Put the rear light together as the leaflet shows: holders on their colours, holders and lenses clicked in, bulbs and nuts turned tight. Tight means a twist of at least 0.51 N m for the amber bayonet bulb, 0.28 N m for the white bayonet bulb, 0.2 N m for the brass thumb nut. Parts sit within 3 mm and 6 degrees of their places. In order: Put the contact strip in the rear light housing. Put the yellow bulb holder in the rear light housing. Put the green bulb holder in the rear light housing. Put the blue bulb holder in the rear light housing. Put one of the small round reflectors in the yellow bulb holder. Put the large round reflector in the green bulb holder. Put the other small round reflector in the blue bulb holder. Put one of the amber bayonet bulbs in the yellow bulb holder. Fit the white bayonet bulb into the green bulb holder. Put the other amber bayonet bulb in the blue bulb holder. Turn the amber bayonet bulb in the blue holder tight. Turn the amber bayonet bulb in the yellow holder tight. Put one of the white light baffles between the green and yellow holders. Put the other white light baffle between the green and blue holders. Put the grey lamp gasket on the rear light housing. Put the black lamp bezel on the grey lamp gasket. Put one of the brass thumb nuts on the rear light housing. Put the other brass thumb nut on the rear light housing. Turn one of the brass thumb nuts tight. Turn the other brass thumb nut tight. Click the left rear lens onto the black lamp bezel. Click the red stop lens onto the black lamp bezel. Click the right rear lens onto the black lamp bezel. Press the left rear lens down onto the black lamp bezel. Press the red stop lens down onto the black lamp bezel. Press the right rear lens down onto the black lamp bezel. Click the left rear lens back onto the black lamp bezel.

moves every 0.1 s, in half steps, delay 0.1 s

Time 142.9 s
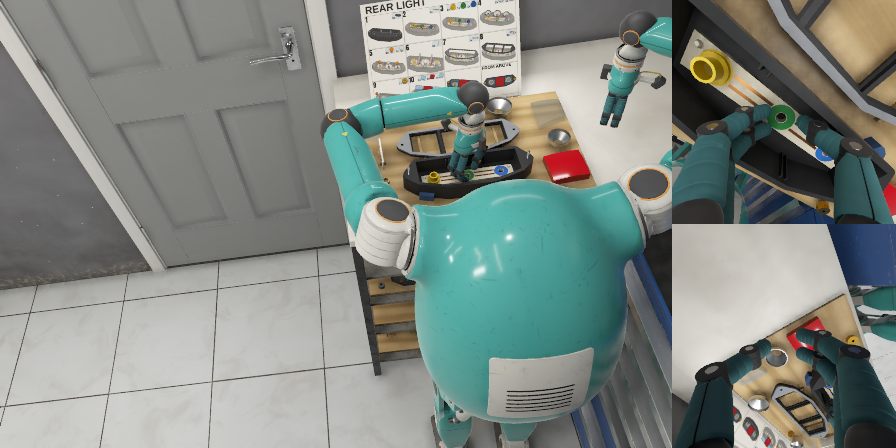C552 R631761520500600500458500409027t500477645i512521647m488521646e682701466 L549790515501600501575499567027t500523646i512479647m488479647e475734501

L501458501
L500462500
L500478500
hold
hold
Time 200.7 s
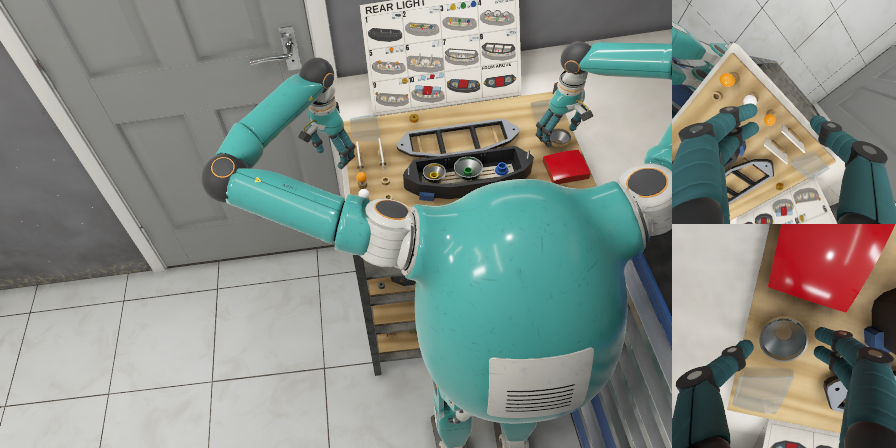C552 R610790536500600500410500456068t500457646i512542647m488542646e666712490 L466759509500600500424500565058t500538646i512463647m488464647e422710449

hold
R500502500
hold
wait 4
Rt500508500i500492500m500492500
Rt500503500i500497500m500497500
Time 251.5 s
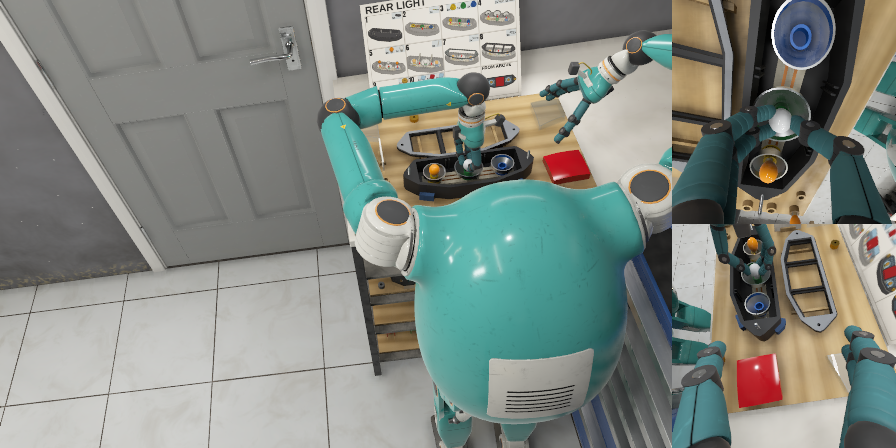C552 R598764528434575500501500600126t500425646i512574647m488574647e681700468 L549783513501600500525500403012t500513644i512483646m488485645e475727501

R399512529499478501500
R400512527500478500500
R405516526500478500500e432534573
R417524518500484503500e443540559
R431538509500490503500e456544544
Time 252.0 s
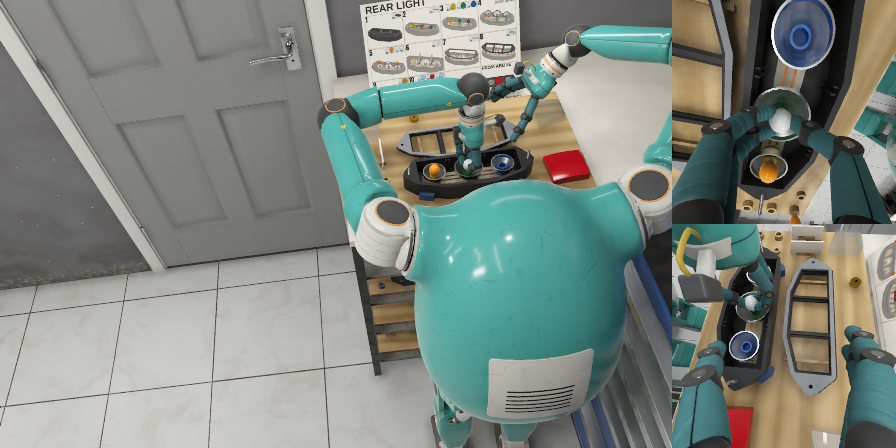C552 R571768535435575486479501598126t500425646i512574647m488574647e662704491 L549783513501600500525500403012t500513644i512483646m488485645e475727501

R451542503e468536528
R465544497
R470540494
R473542494
R477534498500500500500
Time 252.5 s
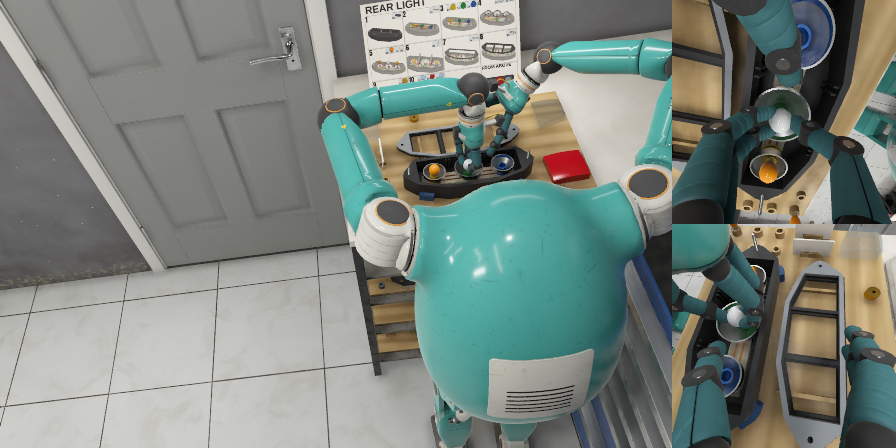C552 R559779534435575484476500597126t500425646i512574647m488574647e652713499 L549783513501600500525500403012t500513644i512483646m488485645e475726501

R482526499
R490514499
hold
R501502501
hold
hold
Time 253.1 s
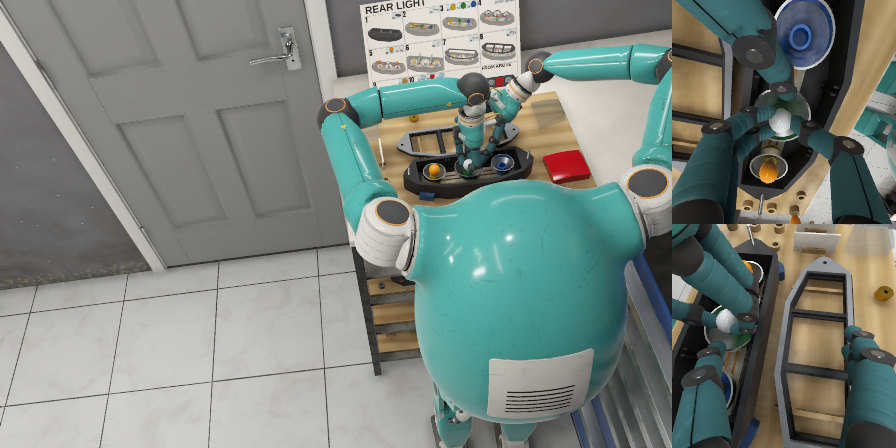C552 R555783533435575484476500597126t500425646i512574647m488574647e650716501 L549783513501600500525500403012t500513644i512483646m488485645e475727501

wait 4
R500508503 L500522500
R500514503 L499522499
R499514504
R497512503
R499508501
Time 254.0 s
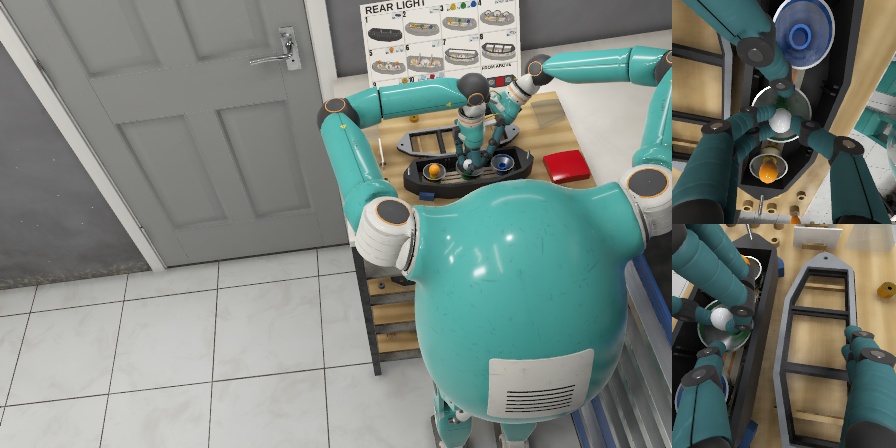C552 R555785533435575484476500597126t500424645i512574647m488574647e649717502 L549783513502600500525500403012t500513644i512483646m488485645e474727501

hold
Rt500502500
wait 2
Rt500502501
Rt500503501
hold
Rt500503501
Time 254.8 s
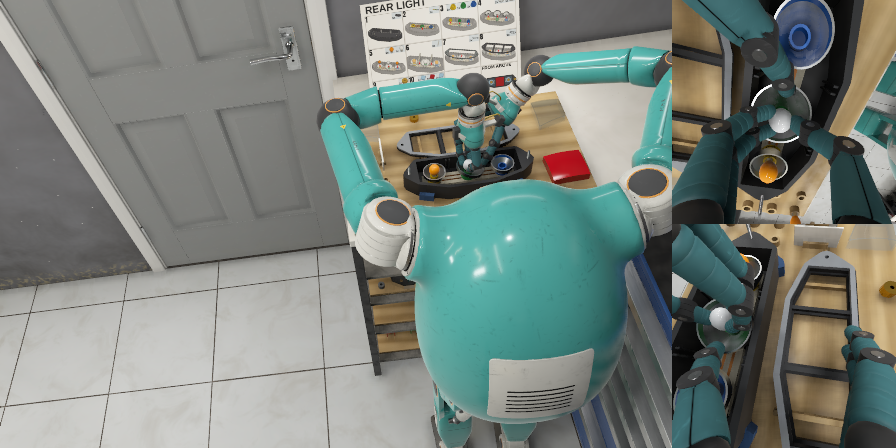C552 R555786533435575484476501597126t500424645i512574647m488574647e649717502 L549783513502600500524500403012t500513644i512483646m488485645e474727501

hold
hold
R500506503t500503502
R500508503
R500510503
hold
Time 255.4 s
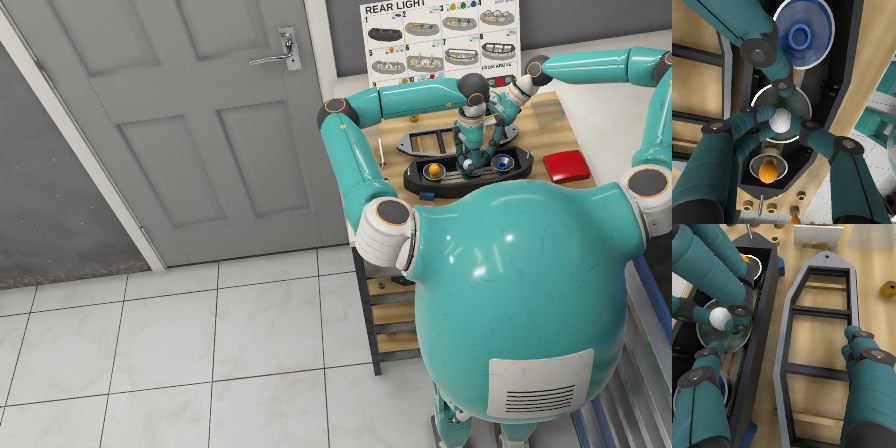C552 R555786533435574483476501597126t500424645i512574647m488574647e649718502 L549783513502600500524500403012t500513644i512483646m488485645e474726501

R501510501t500504502
Rt500505502
hold
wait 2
R500510503 L500524500497514500500
L500524500497528500500
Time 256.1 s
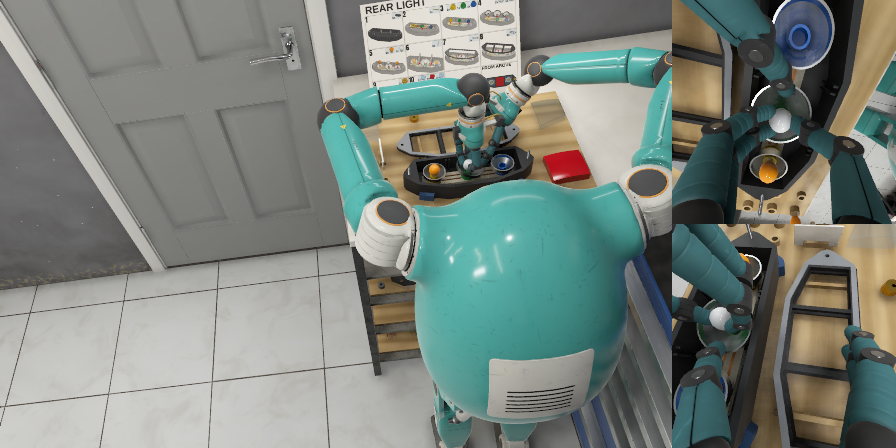C552 R555786533435574483476502597126t500424645i512574647m488574647e649718502 L549783513501600501523500403012t500513644i512483646m488485645e474726501

L500522500497532500500
R499508504t500506502 L500522500497532500500
L500522500497522500500
Rt500507502
hold
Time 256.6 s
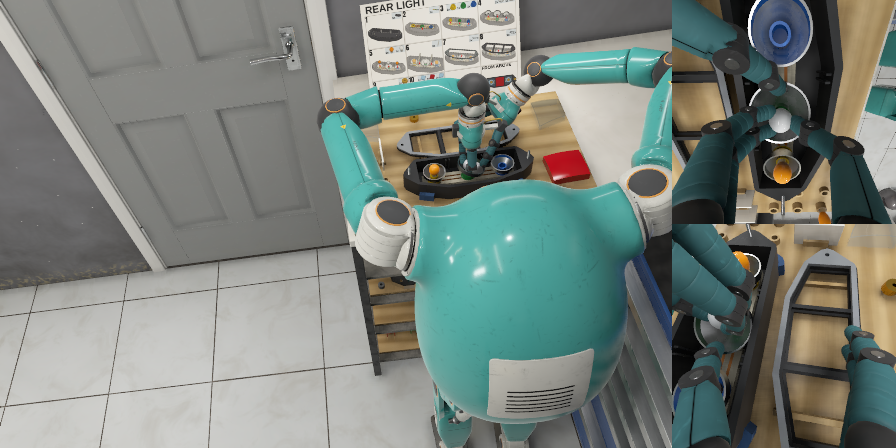C552 R555786533436575483476502597126t500423645i512574647m488574647e649718502 L549783513501600501501501400012t500513644i512483646m488485645e474727501

hold
Rt500508503
Rt500502501
hold
Rt500499500
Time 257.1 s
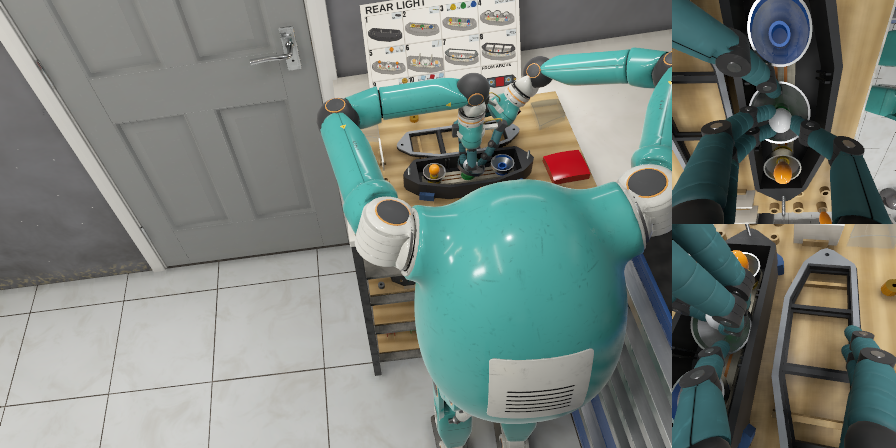C552 R555787533435575484476501597126t500428647i512574647m488574647e649718502 L549783513501600500501500400012t500513644i512483646m488485645e474727501

Rt500499500
hold
R501504501t500499500
R501506501
R501510501t500498499
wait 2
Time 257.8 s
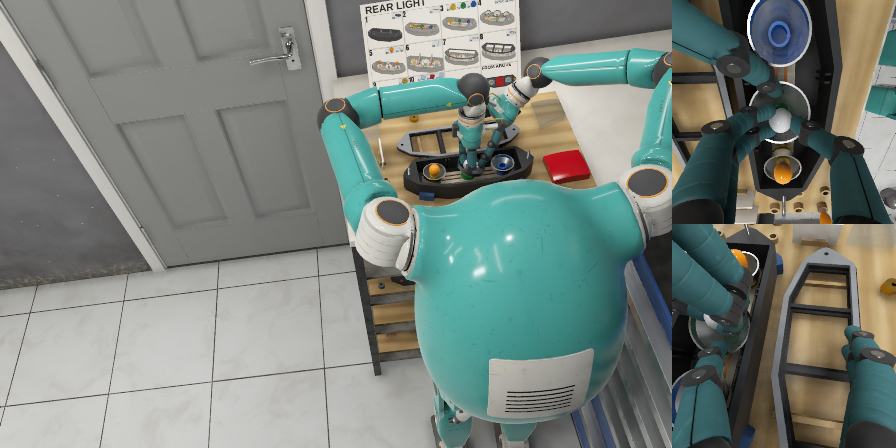C552 R555787533435574484477501597126t500426646i512574647m488574647e649718502 L549783513501600500500500400012t500513644i512483646m488485645e474726501

Rt500498499
hold
L500522500497502500500
L500522500497512500500
L500522500497522500500
L500522500497528500500
L500522500497530500500
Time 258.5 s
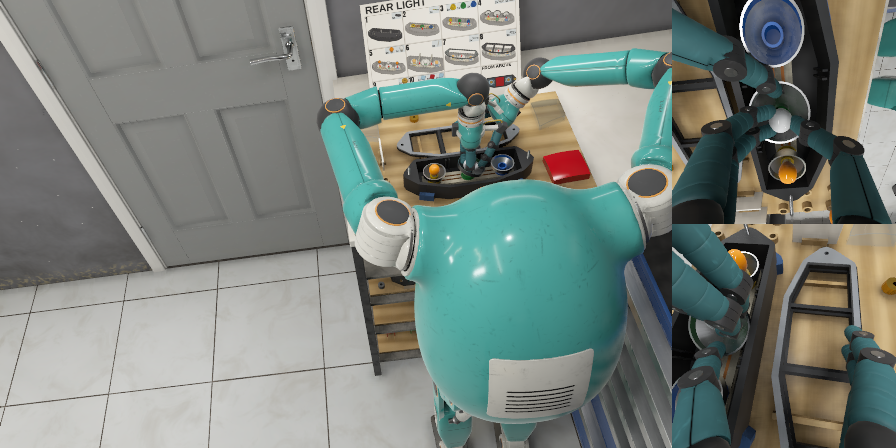C552 R555788533435574484477501597126t500424645i512574647m488574647e649719502 L549783513501600500490500401012t500513644i512483646m488485645e474727501

R504504504 L500522500497530500500
L500522500497528500500
Rt500502501 L501522499497518500500
hold
hold
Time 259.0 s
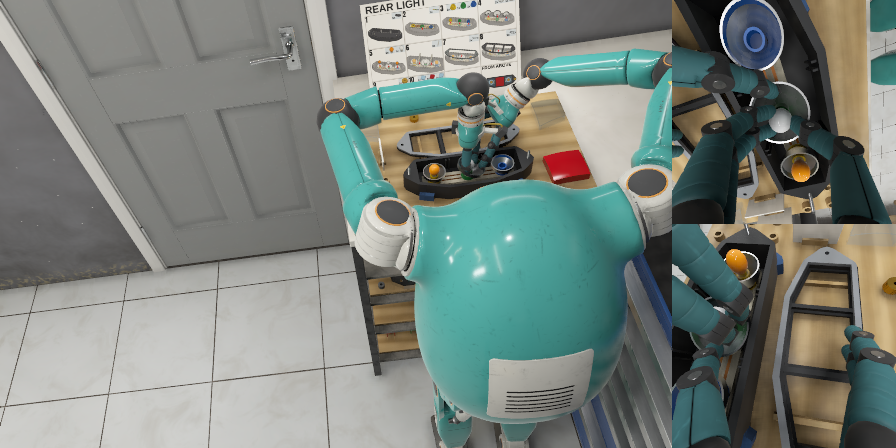C552 R555788533435574484477501597126t500422644i512574647m488574647e649719502 L548783513501600500471500404012t500513644i512483646m488485645e474727501

Rt500503502 L501522499496504502500
Rt500504502
hold
Rt500505502
hold
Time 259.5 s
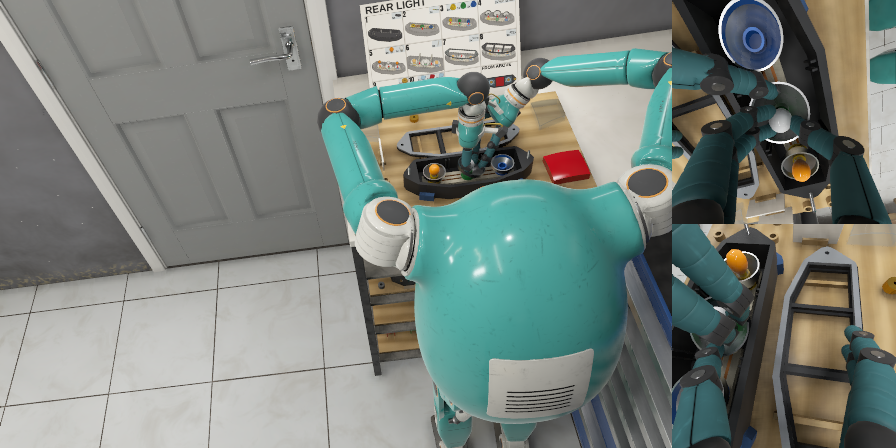C552 R555788533435574484477501597126t500423645i512574647m488574647e649718502 L549783513501600499470500405012t500513644i512483646m488485645e475727501

hold
Rt500505501
R502502504 Lt500484493i500513496m500513496
R499500501 Lt500501500i500501500m500501500
R499496501 L501516499t500501500i500499500m500499500
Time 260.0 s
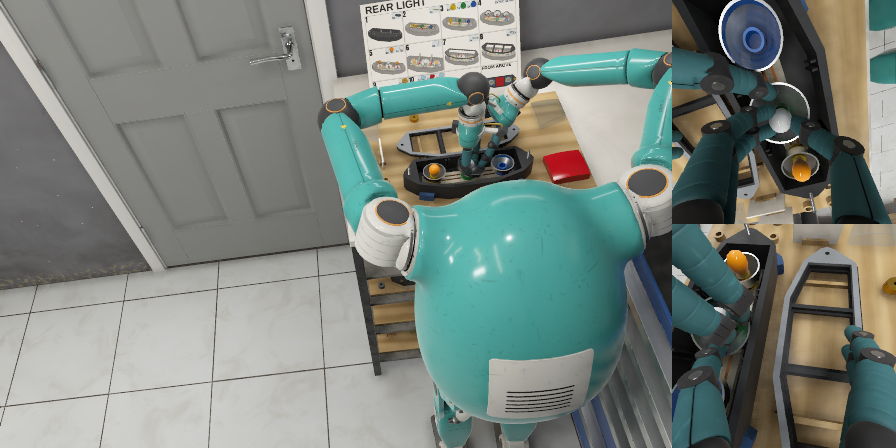C552 R555787533435575484477501597126t500426645i512574647m488574647e649718502 L549783513501600499470500405013t500514644i512483646m488485645e475727501

R500490503 L500504500500500500500t500502500i500497500m500497500
R501486501e500484500 L500498500t500502500i500496500m500496500
R503482500t500500501 L500498500t500503500i500496500m500496500
R510480501t500498500 Lm500497500
R521476506t500497500 Lt500503500i500499500
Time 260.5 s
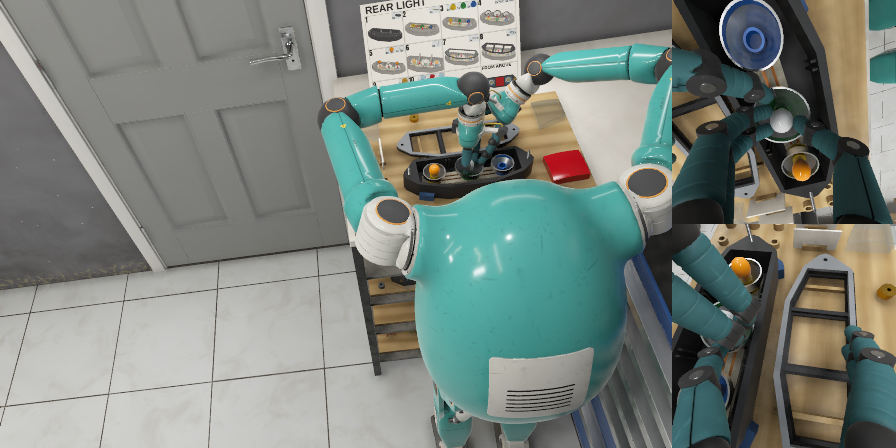C552 R555784533435575484476500597126t500428646i512574647m488574647e649716502 L548782513501600500470500405022t500518644i512479646m488480645e474727501

R531468510t500498499 Lt500503501m500498501
R540454513 Lt500504501i500499501
R551442510 Lm500498501
R567440505e543472466
R581452496e550474459 L501492499
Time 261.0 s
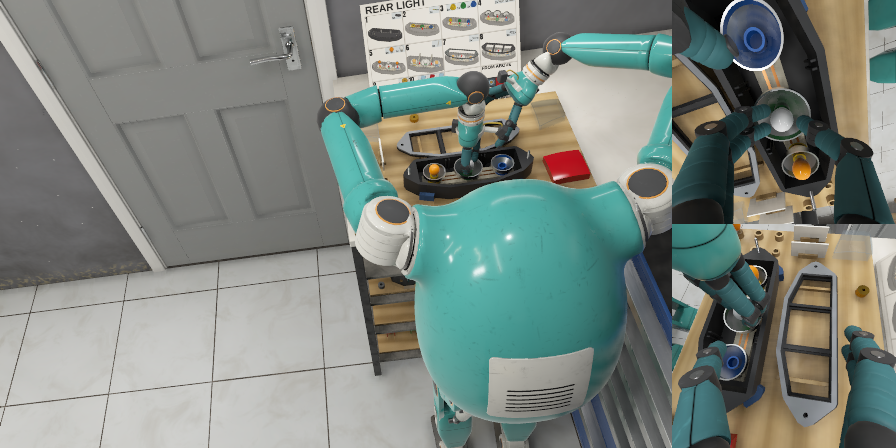C552 R566771536435575484476500597126t500425646i512574647m488574647e656711497 L548782513501600500470500405028t500523645i512477647m488478646e474727501

R591474484e556484451 L501476499t500501500
R598490477 L500464500
R600494475 L499460501
R600496473 L500470500
R600494473 L500486500
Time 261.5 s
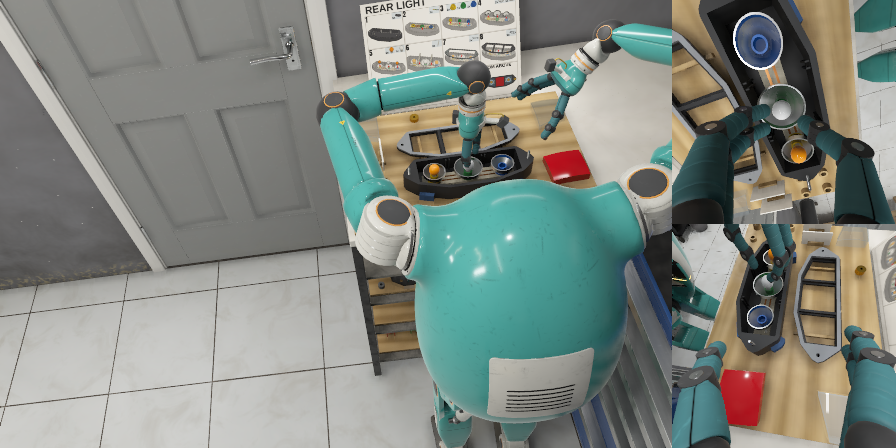C552 R592765530435574485477500597126t500425645i512574647m488574647e672707483 L548774513501600500470500405030t500524645i512477647m488478646e475722501

R601494474e541492442
R601494474
R598492474
R597494476
R586496479500500497500
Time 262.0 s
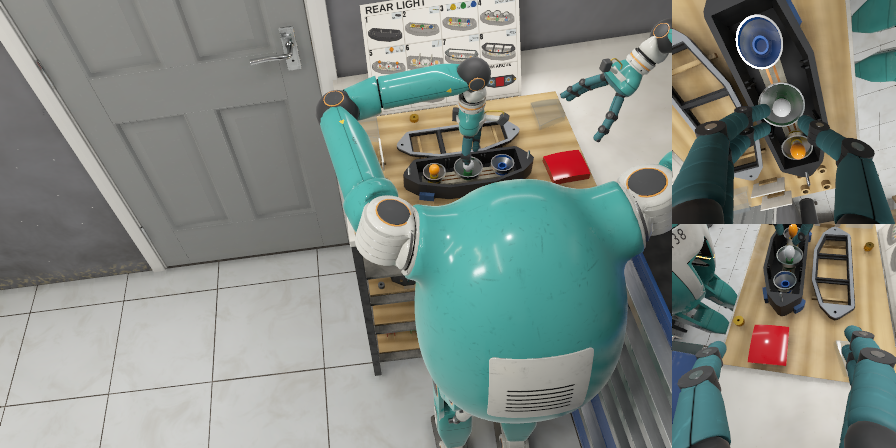C552 R620762523435574484477500597126t500425645i512574647m488574647e684706466 L548773513501600500470500405030t500524645i512477647m488478646e475721501

R566498482
R542498490
R517500497
hold
hold
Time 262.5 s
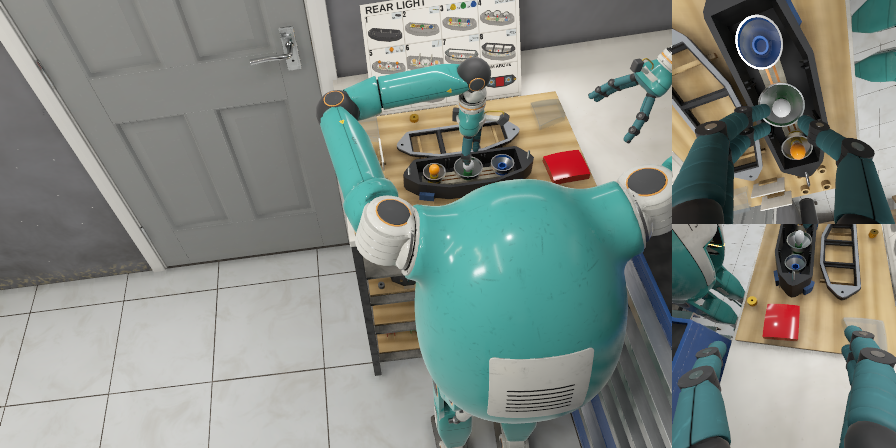C552 R632761520436575485476500597126t500425645i512574647m488574647e688706458 L548773513501600499470500405030t500524645i512477647m488478646e475721501

L483502492500482500500t500502500i500498500m500497500
L460504484500462500500
L438504475500444503500m500498500
L424504467500430503500
L415506465500422500500
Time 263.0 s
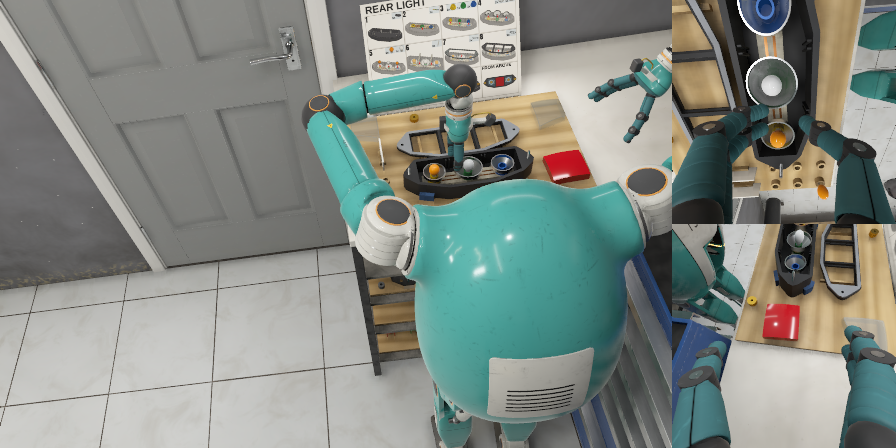C552 R632761520436575484476500597126t500425645i512574647m488574647e688706458 L539774509500600500502500400033t500526645i512475647m488475646e467721498

L413506465500420500500
L414506463499420501500e419484446
L414504463497420503500
L415504465499420501500
L415504465500420503500
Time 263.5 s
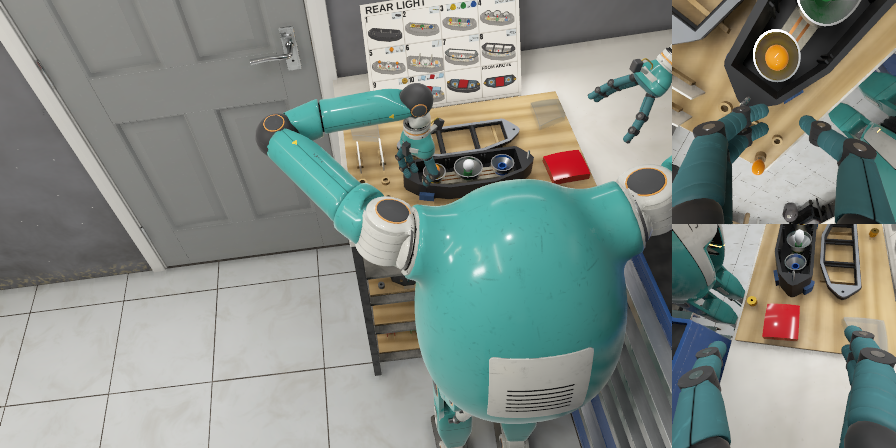C552 R632761520436575484477500597126t500425645i512574647m488574647e688706458 L515775499501600500571499429034t500526645i512475647m488475646e444718484

L414506463499420501500
L414506463499418501500
L417506466499420501500
L421506467499426501500
L441514475499444501500
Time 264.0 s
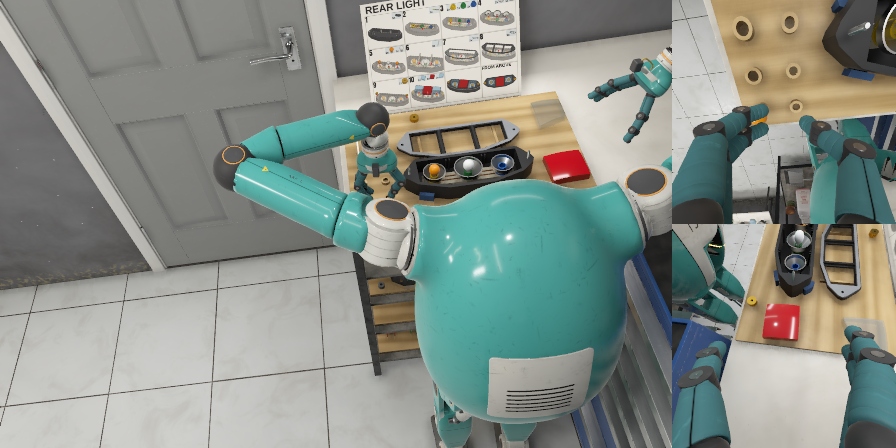C552 R632761520436575484477500597126t500425645i512574647m488574647e688706458 L491777489501600500600499498034t500526645i512475647m488475646e425714459

L466522484499466501500
L484518493499484501500
L496506499
hold
hold
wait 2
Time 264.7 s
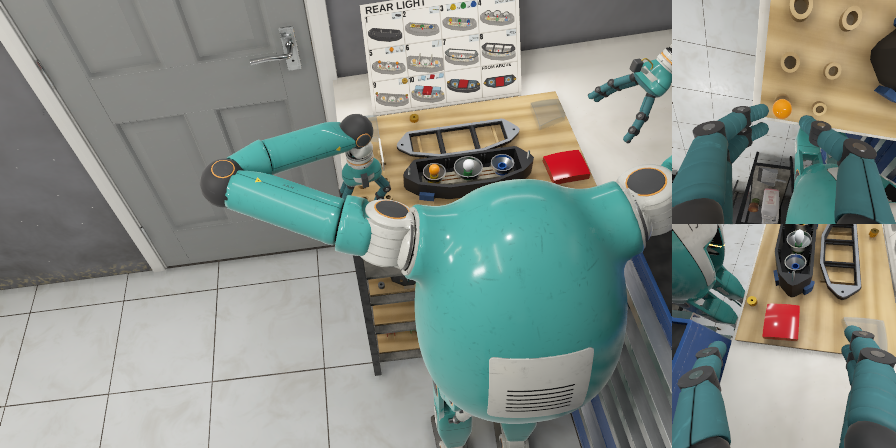C552 R632761520436575484476500597126t500425645i512574647m488574647e688706458 L484780486500600500598500520034t500526645i512475647m488475646e421711448

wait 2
L500514503501500501500
L500530503504500501500
L500532500
L500524500e502504504
L501514499
